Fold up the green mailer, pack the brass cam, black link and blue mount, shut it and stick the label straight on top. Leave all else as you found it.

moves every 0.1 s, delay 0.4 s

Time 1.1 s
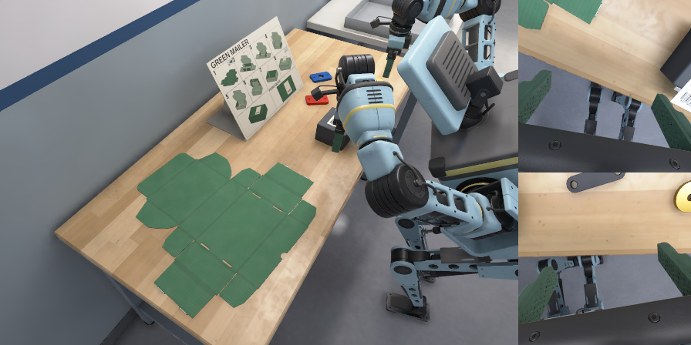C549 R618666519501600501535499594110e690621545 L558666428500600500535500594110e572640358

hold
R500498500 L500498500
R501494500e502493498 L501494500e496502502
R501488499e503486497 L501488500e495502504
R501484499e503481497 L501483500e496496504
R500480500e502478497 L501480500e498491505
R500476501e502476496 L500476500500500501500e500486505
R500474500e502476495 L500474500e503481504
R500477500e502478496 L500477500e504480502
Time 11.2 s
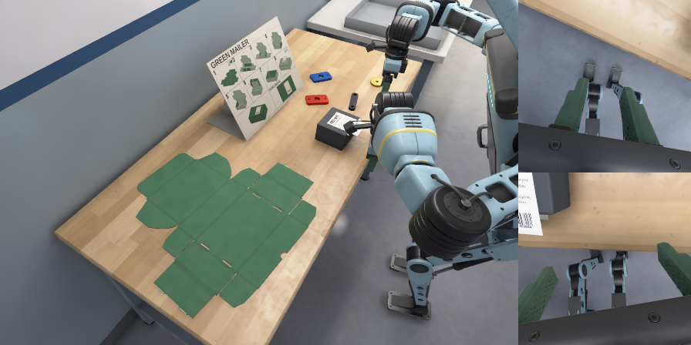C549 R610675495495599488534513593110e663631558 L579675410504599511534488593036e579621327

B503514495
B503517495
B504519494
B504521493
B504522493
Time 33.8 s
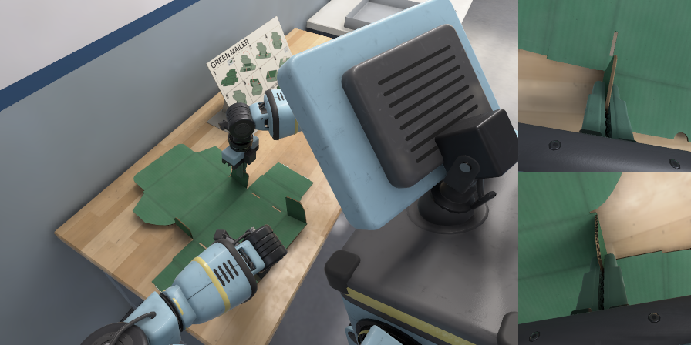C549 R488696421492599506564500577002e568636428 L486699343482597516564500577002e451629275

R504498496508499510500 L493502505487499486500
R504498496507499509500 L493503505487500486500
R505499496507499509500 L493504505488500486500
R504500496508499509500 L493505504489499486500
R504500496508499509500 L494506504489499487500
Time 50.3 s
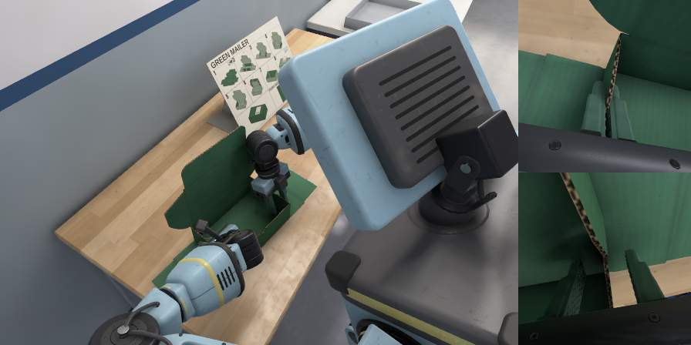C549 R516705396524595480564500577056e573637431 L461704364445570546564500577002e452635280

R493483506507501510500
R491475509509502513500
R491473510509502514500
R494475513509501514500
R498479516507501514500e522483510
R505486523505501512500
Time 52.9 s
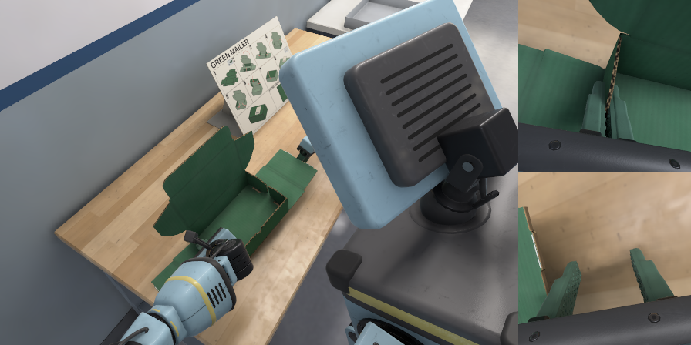C549 R534703436464593497560525576055e627635442 L460704363451569553563486576002e452637273

R481476478e480486502
R476473477
R470474479501500499500
R469478480502501499500
R473486477503501498500
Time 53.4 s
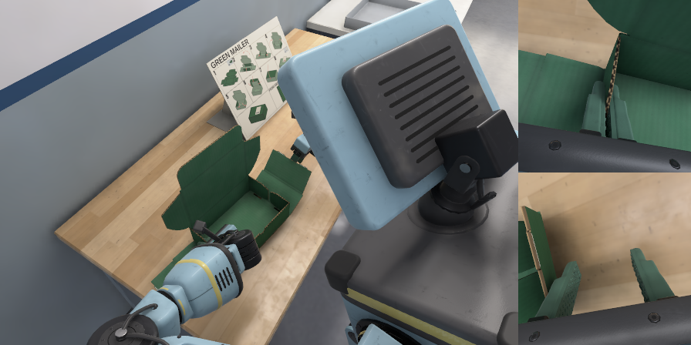C549 R527694428465593497559525577056e619630443 L460704364445570545563500577002e452635280

R475494475504501499500
R475500476506501501500e465495492
R478506480507502502500e468496491
R482511484508502502500e472500491
R485515488509502502500e475503491
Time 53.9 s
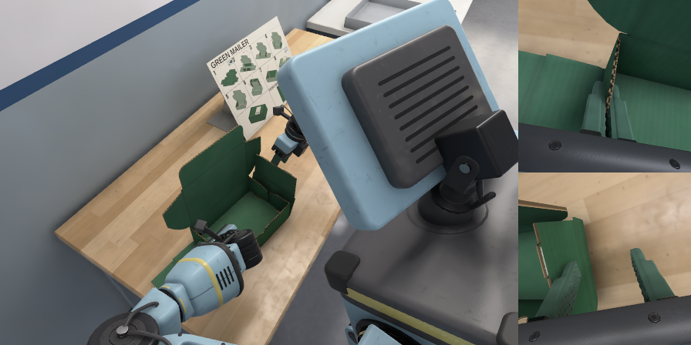C549 R512683416467594502561520577056e599626442 L460704364445570546563500577002e452635280

R489518491510502503500
R493519495510502503500
R497518499509502504500
R500519502508502504500
R501519504508502504500
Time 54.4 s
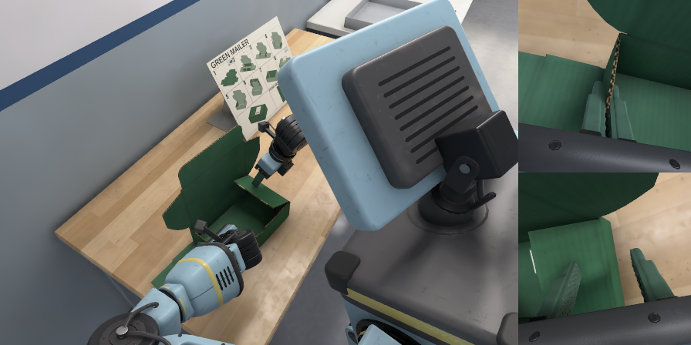C549 R502688407465592518563509577056e584626437 L460704364444570545563500578002e452635280

R501521505507502503500
R501524506e497511498
R501520505
R501511503
hold
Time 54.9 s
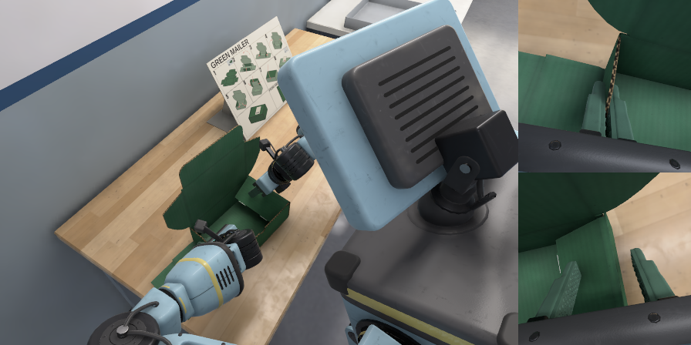C549 R501698407459584536566501575056e579632435 L460704364444570545563500578002e452635280

hold
hold
hold
R501501501500500500460
R500501501500500500460
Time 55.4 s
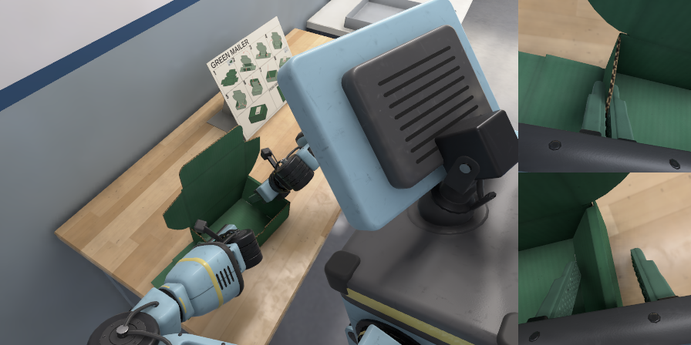C549 R501703408459584536566500575056e579634435 L460704364444570545563500577002e452635280

R500501501500500500460
R500500502501500500472
hold
hold
R500504501501501498500
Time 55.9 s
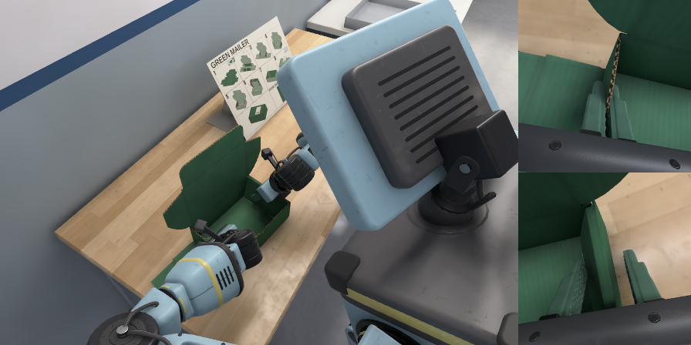C549 R501703408459584536566501575028e579634435 L460704364445570546564500577002e452635280

R499510500
R499514500
R499519499
R498522498
R498520497
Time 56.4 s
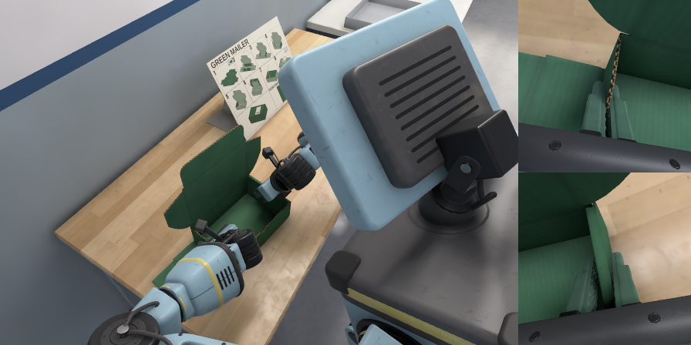C549 R502703408458583536567501575014e580634435 L460704364445570546564500577002e452635280

R498517498
hold
hold
hold
R498514498500500501505
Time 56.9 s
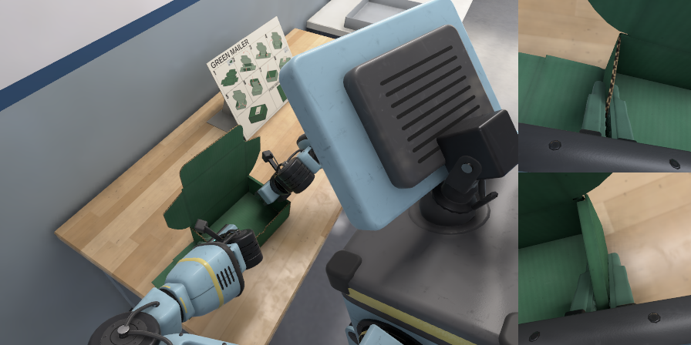C549 R502706409459584537566500575010e579637435 L460704364444570545564500577002e452635280

hold
hold
hold
R498512499502501501500
hold
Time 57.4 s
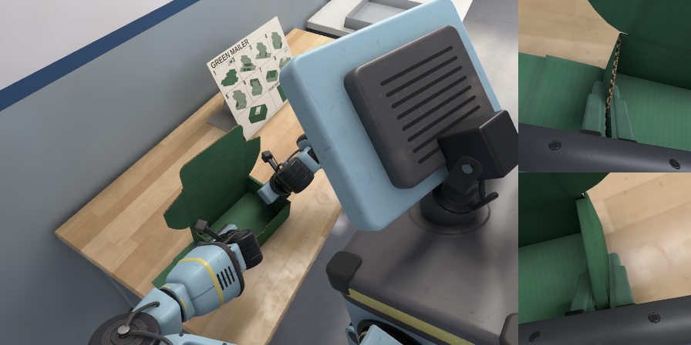C549 R502707409460585535566500575014e580637435 L460704364444570546564500577002e452635280

R497508500
R497501500e495498498
R497497500
hold
hold
hold
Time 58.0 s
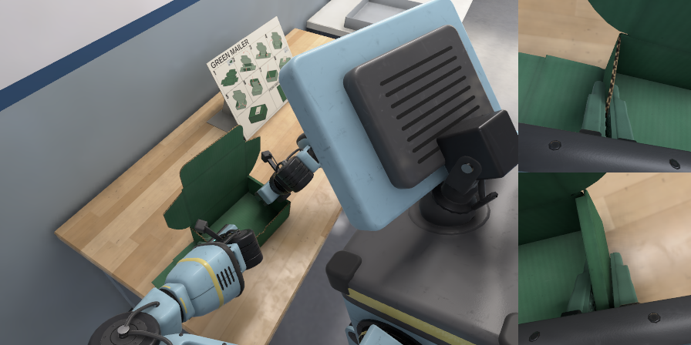C549 R502707408460585534566501575014e579636435 L460704364444570546564500577002e452635280

R499500499501500500485 L500506500500500500540
L500506500500500500540
L500506500500500500540
L500505499501500500539
hold
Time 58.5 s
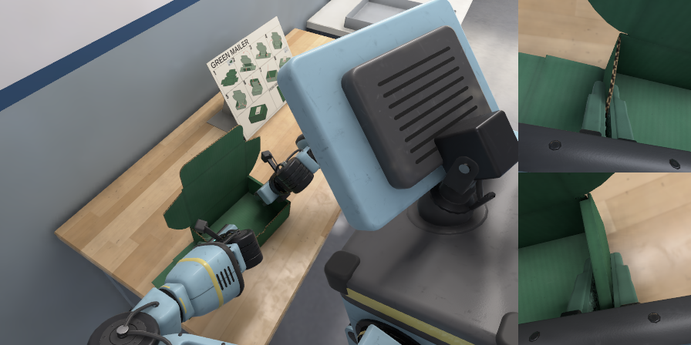C549 R502706408460584536567500575015e579636435 L460704364444570546564500577002e452635280

hold
L501502499499500500500
L504491493495501494500
L506477488492503488500
L505469484491504486500
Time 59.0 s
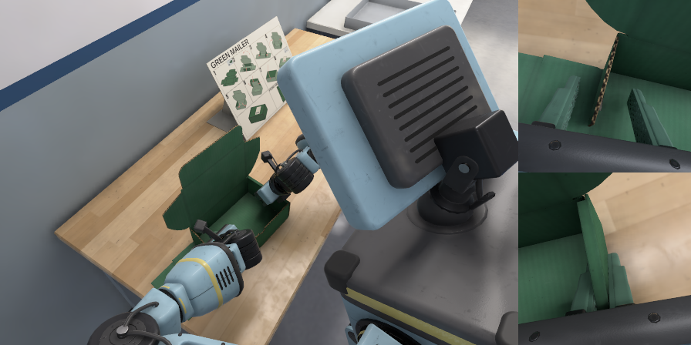C549 R502706408460584536566499575009e579636435 L460704364445570545563500577056e452635280

L502472481492504486500e499471474
L493480477494504486500
L483488472496504487500
L474495466498503488500
L467500463499503488500
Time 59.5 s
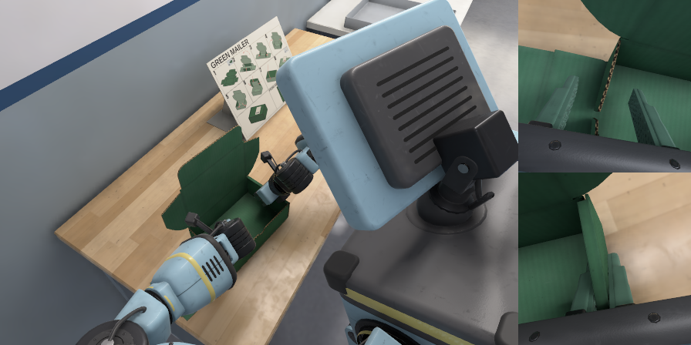C549 R501706408460584536566500575009e579636434 L462693357462585537567497574056e451624271

L465503462500503489500e509504453
R500500501499500501500 L465504462500503489500e510503460
R500500501497500503500 L467506463500503490500
R501500501495500505500 L470510467500502492500
R501500501493500507500 L478522475500501495500
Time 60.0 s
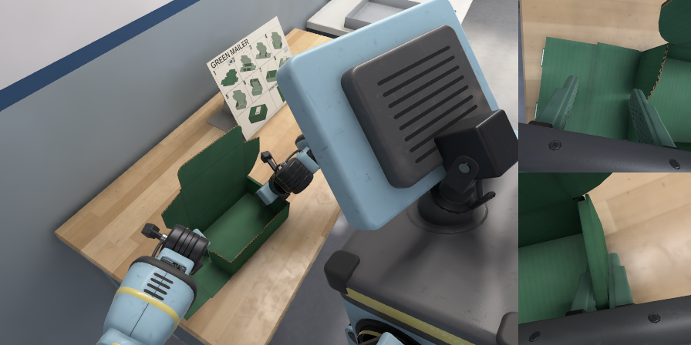C549 R501706408460584536566500575009e579635434 L447690338485592536569484570056e453623244

R501500502491500507500 L487532485500501497500
R501501502491500507500 L498527498
R501500502492500507500 L506517508
R501500500 L509510510
R500500499501500499500 L508505508
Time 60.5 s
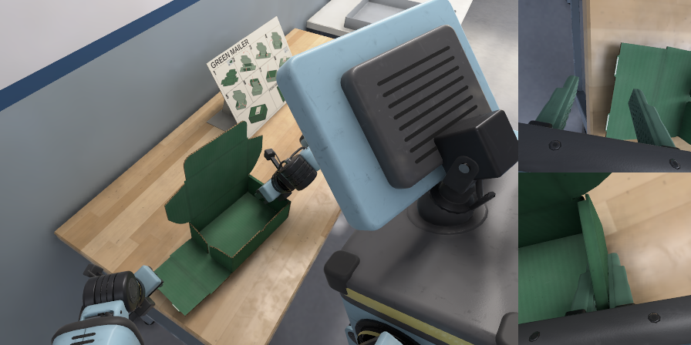C549 R502706409453583529566511574009e586638438 L434698323498593536569475568056e456628233

R499500498505500496500 L506501506e498496505
R498500498506500495500 L505497505
R498500498506500495500e483493494 L507492507
R498500498506500495500 L509488509
R498501498506500495500 L513485513
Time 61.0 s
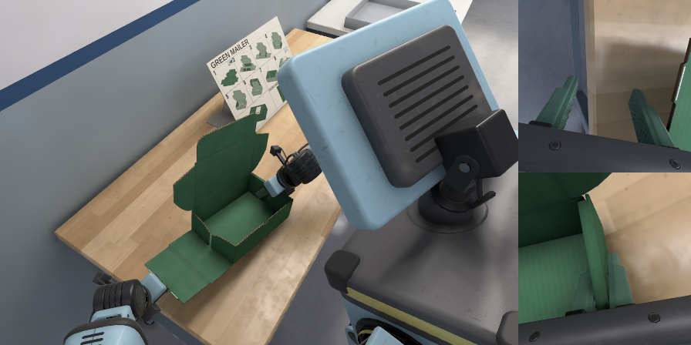C549 R502706409450583525566518573009e588639438 L436705327499593536569475568056e455629237

R499501498506500495500 L516482517
R500500499504501497500 L519478521
L520475523
R500500500 L518474529499500501500
L516476533498500502500e494484534
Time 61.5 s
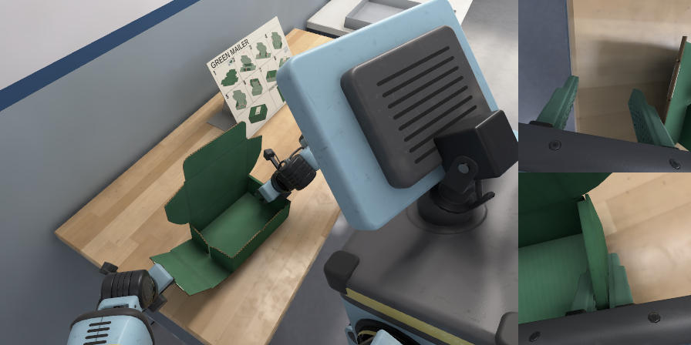C549 R501706409458584534566503575009e580636435 L441699332499593536569474568056e454626240

L517482531497499502500e496482536
L520489527497499503500
L520496527500499505500
L519505525501498507500
L515508522501498508500
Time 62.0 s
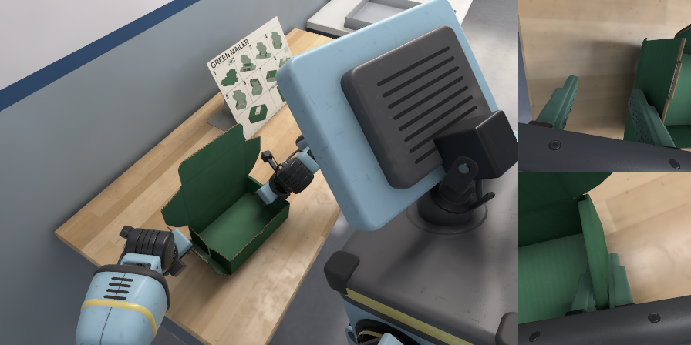C549 R502706408460584536567500574009e579636435 L452685348496594533569478569056e452619255

L512514518500498509500
L508517513501498510500e501502524
L505518509501498510500e501502519
L501518504502498510500
L498517502503498510500
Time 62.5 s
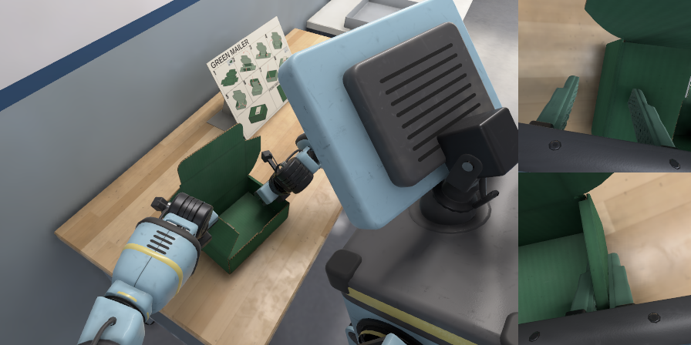C549 R502706409460584537568500574009e579635434 L461687359484593532569487571056e452617271

L496520499503498509500
R500500499500499500500 L496520498503498509500
L495522497
L495522497e500511503
L496515498
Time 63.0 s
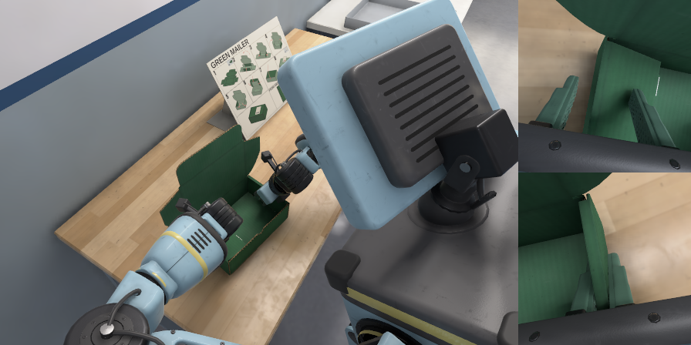C549 R501706408460584537567500574009e579636434 L462696363464586536568498574057e452621279

hold
hold
hold
L499500499500499501460
L500500499500499501460
